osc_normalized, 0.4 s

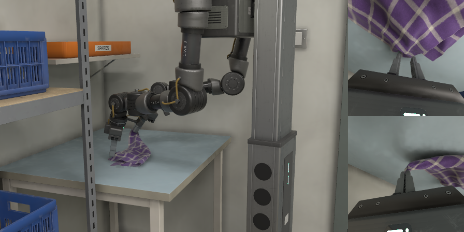R 512 -30 855, 50 23 -84, -80 49 -34, 2. L 460 196 815, 28 -4 -96, -53 83 -18, 26. Base. Camera -532 1389 1236, 50 -85 -18, -86 -51 -1

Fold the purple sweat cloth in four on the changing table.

[0.000, 0.000, 0.000, 0.000, 0.000, 0.000, 0.99, -0.051, -0.023, 0.186, -0.003, 0.037, -0.001, 0.53, 0.000, 0.000, 0.000]
